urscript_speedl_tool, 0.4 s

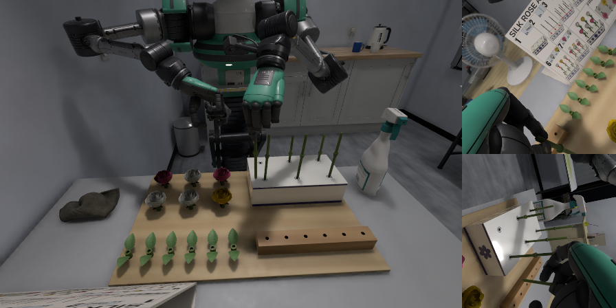R -54 249 510, 16 84 -51, 96 -1 29, 15, tips 17 26 106, 18 67 107, 7 44 74, -10 40 66, -22 39 60. L 49 223 426, 3 100 1, 38 -3 92, 0, tips 15 -37 124, 16 -53 126, 6 -45 63, -10 -42 56, -22 -42 51. Base. Camera 1272, -1 54 84, 100 3 0

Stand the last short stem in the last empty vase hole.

speedl(in_tool([0.000, 0.000, 0.000, 0.00, 0.00, 0.00]), a=5) # right
rq_move(215) # right
set_thumb([0.000, 0.000, 0.000]) # right
set_index([0.000, 0.000, 0.000]) # right
set_middle([0.000, 0.000, 0.000]) # right
set_ring([0.000, 0.000, 0.000]) # right
set_little([0.000, 0.000, 0.000]) # right
speedl(in_tool([0.060, 0.219, 0.007, 0.09, 0.00, -0.01]), a=5) # left
rq_move(255) # left
set_thumb([0.000, 0.000, 0.000]) # left
set_index([0.000, 0.000, 0.000]) # left
set_middle([0.000, 0.000, 0.000]) # left
set_ring([0.000, 0.000, 0.000]) # left
set_little([0.000, 0.000, 0.000]) # left
set_base([0.000, 0.000, 0.000])
